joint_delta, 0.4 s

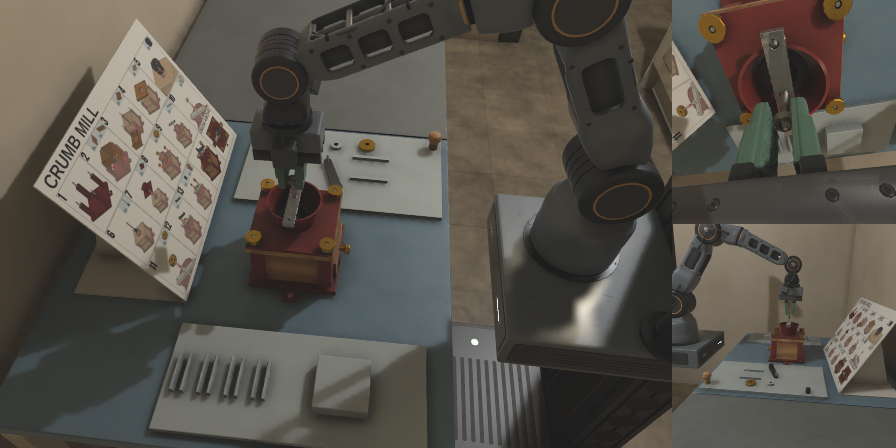R joints -5 22 93 0 66 94, 524 45 204, -2 0 -100, -100 -2 2, 15. Torso joints 520. Base. Camera 398 614 782, 7 -64 -77, -99 -12 2

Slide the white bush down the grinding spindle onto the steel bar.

R502535475503527497485
